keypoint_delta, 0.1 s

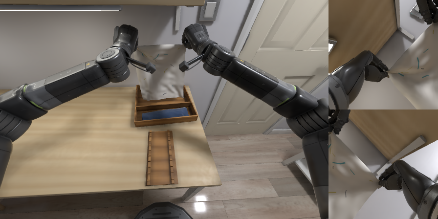R 95 159 562, -12 48 87, -34 -84 42, 0, tips 15 40 125, 21 53 126, 4 49 127, -12 47 122, -28 49 110. L -125 159 532, -12 48 87, -21 84 -50, 0, tips 14 -38 125, 23 -50 126, 3 -50 126, -12 -47 122, -28 -49 109. Base. Head -3 36. Camera 498, 1 72 69, 100 -1 0

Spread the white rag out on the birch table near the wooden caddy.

R501498497500498502500498502t501514496i499492497m500495497r500501499l500500500 L500499496500497502500497501t502486495i498509497m500502499r500500500l500500500 B500500500 E500500
